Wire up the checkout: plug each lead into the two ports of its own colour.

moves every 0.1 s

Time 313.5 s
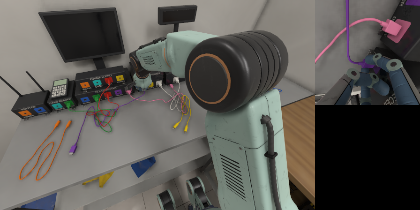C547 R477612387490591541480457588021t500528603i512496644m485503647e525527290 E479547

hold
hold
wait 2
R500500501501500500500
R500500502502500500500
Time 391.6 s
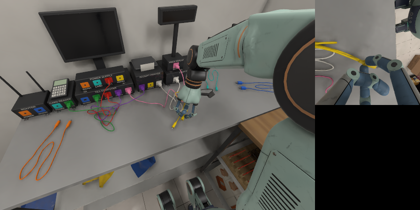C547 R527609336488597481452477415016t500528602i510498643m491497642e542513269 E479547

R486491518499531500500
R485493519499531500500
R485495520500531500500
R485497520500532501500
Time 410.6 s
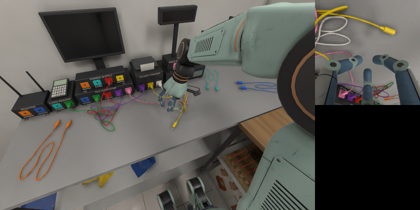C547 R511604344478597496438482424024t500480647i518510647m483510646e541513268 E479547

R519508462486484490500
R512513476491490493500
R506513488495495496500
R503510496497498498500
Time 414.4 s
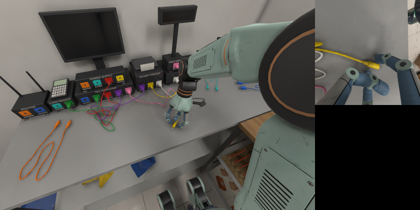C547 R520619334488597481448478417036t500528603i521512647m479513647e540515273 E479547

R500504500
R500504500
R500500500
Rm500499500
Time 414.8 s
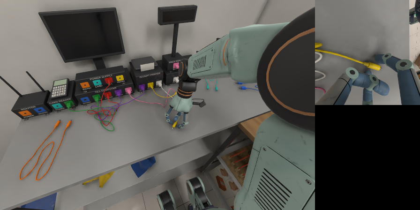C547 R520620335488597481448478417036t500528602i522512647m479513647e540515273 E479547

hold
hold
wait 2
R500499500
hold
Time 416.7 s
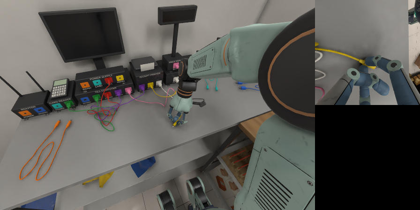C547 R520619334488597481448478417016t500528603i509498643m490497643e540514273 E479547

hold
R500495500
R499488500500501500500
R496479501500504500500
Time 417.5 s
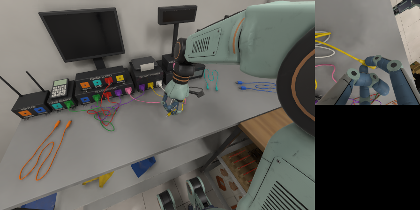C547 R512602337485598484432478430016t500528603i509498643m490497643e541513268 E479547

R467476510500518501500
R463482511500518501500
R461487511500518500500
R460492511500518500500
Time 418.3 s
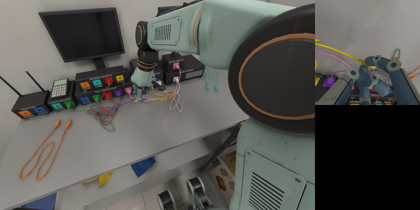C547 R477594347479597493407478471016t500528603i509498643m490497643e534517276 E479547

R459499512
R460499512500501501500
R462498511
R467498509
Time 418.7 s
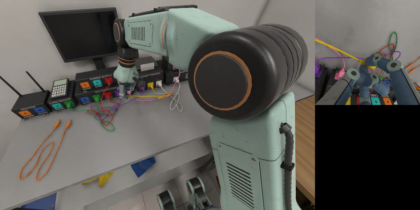C547 R461593352479597493406478473016t500528602i509498643m490497643e525523285 E479547

R473498507
R482499505
R490499504501501500500
R496499506501508501500
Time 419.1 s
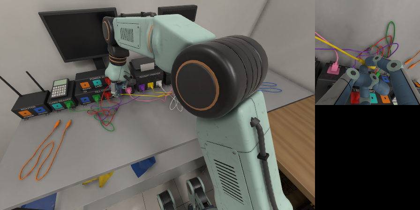C547 R453592354478597495406478475016t500528602i509498643m490497643e520528289 E479547

R500499509500516501500
R503499511500524501500
R503499513500529501500
R503499514500531501500
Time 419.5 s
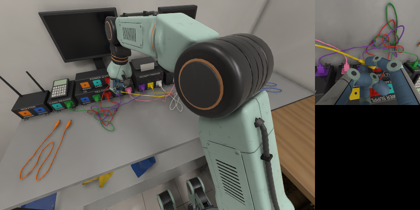C547 R454592360476597503404476511016t500528603i509498643m490497643e521527289 E479547

R502500514500530500500
R501500513501531500500
R499500513501532501500
R499500513501531501500
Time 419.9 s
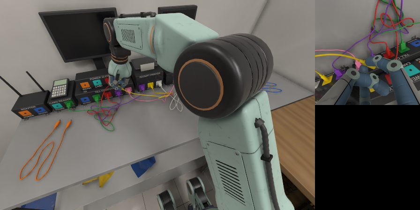C547 R455592365478597512416475548016t500528602i509498643m490497643e521527288 E479547

R499501514501531500500
R498502514501531500500
R496502513501530501500
R496502514501525501500
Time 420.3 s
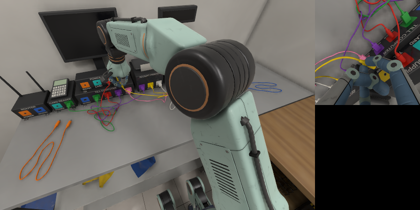C547 R454592372486596522450474582016t500528603i509498643m490497643e517530290 E479547

R496502514500519500500
R496503512500511500500
R497502509
R498500504
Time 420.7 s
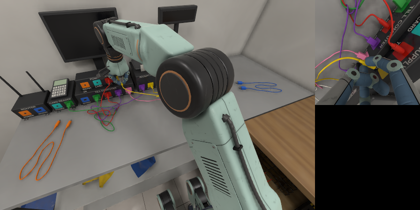C547 R453593377489596524462474588016t500528602i509498643m490497643e514534294 E479547

R499500501
hold
hold
R498501504500499499500
R496501508
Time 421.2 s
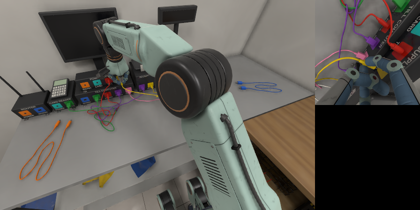C547 R452593377490596524461474588016t500528602i509498643m490497643e513535295 E479547

R496501508
R498500506500499500500
R499500505
R498500505500500500500
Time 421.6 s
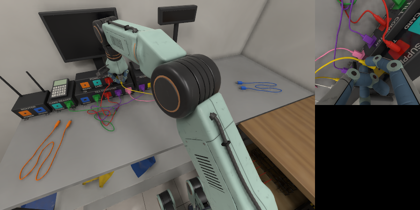C547 R451594380490597524460474588016t500528603i509498643m490497643e511539297 E479547

R498500505
R499500504
R499500503
R499499503
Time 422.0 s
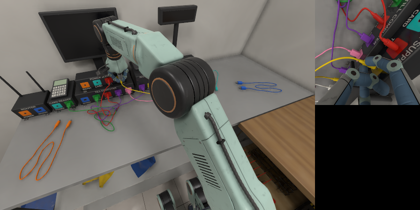C547 R450594382490597524460474588016t500528602i509498643m490497643e510541299 E479547

R498499503501500500500
R499499503502500501500
R499499502
hold
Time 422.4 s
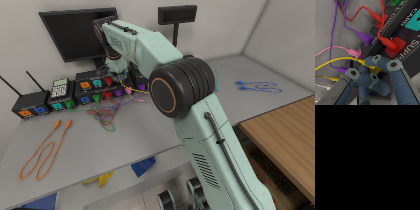C547 R450593383489596525460473587017t500528603i509497642m490496643e510541299 E479547

hold
hold
hold
R500500501
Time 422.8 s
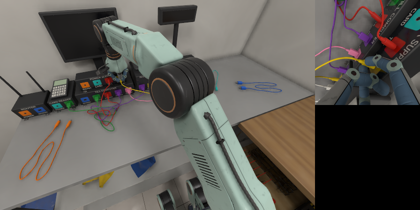C547 R450593383489596525460473587017t500528602i509497642m490496643e510541299 E479547

hold
R499500502
R499499502501500500500
R498499502
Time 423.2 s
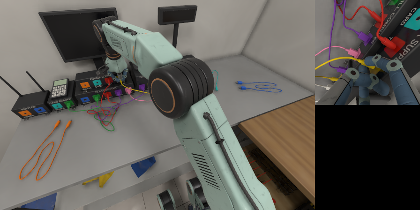C547 R450593383489596526460472587017t500528602i509497642m490495643e510541299 E479547

R498500501
R499501502501500501500
R500500503
R501500503
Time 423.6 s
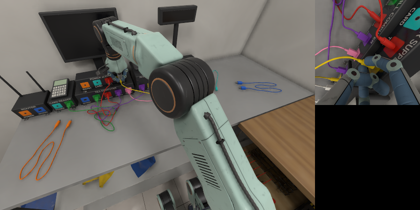C547 R450593384489596526460471587017t500528603i509496642m490494642e510541299 E479547

R501500503501500500500
R500499502502500500500
R499500501503500501500
R499500500504500502500
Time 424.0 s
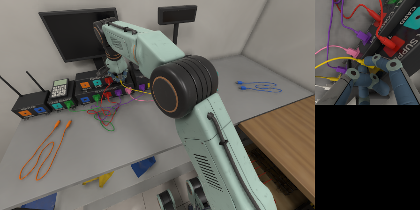C547 R450594384488595529460469586018t500528602i510496642m490494642e511539298 E479547

R500500500506500502500
R500500499506500502500
R500499499505500502500
hold
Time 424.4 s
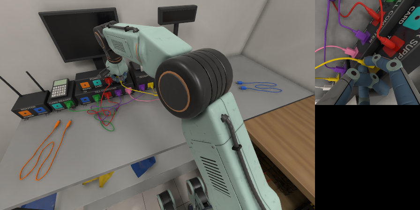C547 R450593383486592536461462584017t500528603i510496642m490494642e513534294 E479547

R500499500501500501500
hold
hold
hold
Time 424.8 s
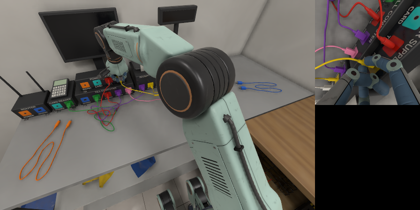C547 R450593383485592536461461584018t500528602i509496642m490494642e514534294 E479547

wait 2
Ri497502498m502503499
Ri512507499m488507499
hold
Ri512506498m488506498
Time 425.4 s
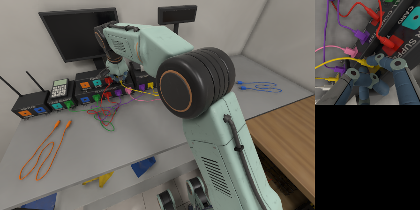C547 R450593383485592536461461583025t500528603i516500641m483499641e514534294 E479547

Ri511510503m489511503
Ri504509505m496510505
Ri501507506m500508505
Ri498504504m503504503
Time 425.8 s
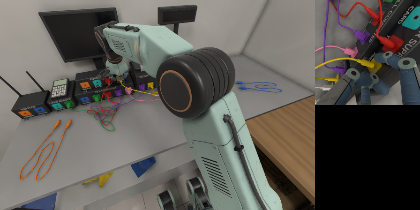C547 R450593383485592536461461584038t500528602i524510645m475509645e514534294 E479547

Rm505504502
Rm508505502
Ri499500500m510506502
Rm510507500
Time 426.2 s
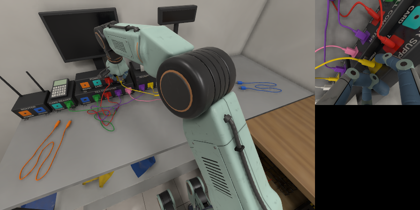C547 R450593383485592536462461584035t500528602i522512647m480510648e514534293 E479547

R499500500t500488520i496498500m502500499
R500497498500499499500t500450544i497499500m498501499
R501493496500497498500t500458538m496501499
R501492496500491494500t500463523
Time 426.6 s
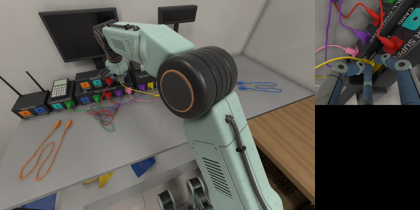C547 R450592382486592536460461583018t500493641i520511647m482511647e514533293 E479547

R501494496500484490500t500484506
R500496496502479487500t500492502
R500495496503477486500
R501495495504477486500
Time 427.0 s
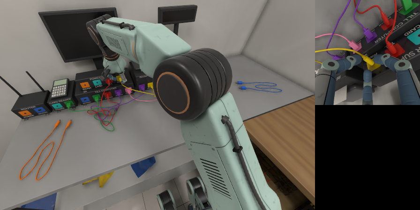C547 R451589380492593535432469566029t500478646i519511647m480512646e512534293 E479547

R501496495506477487500
R501496494508476487500
R501497494509477488500
R500499493509477489500
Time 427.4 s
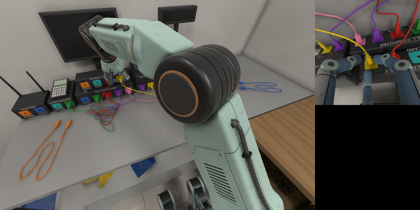C547 R451588379496591542411478539029t500477646i519511647m480512646e514530289 E479547

R500500493510477490500
R500502493511477491500
R500504495512477492500
R500505498513478494500
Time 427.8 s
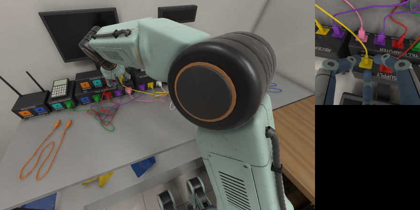C547 R451588376492582556400491499029t500477646i519511647m480512646e519524282 E479547

R500505501513479496500
R500505502511481497500
R500504502509485498500
R500503501506490499500
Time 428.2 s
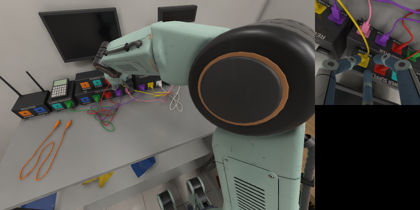C547 R450590377480574565404498473029t500477646i519511647m480512646e524520279 E479547

R500501501503494500500
R500500501501497500500
hold
hold
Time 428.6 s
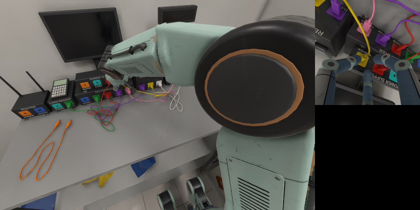C547 R450590377475571566406500465029t500477646i519511647m480512646e525520278 E479547

R499504503501500500500
R499508507
R498509508500501500500
R498507507
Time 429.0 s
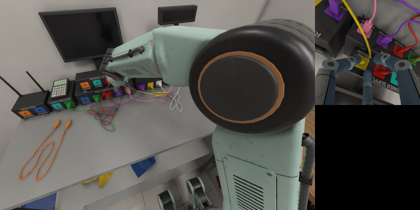C547 R450593379475570567406500465029t500477646i519511647m480512646e523521280 E479547

R498506505
R498504504
R499502502
hold
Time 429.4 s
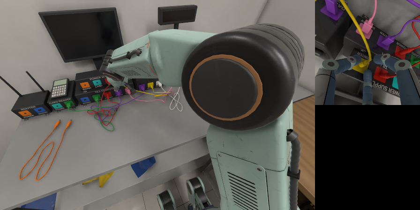C547 R449595381476570567406500465029t500477646i519511647m480512646e522522281 E479547

hold
hold
Rt500505500i495497500m503498500
hold
Rt500505500m503498500
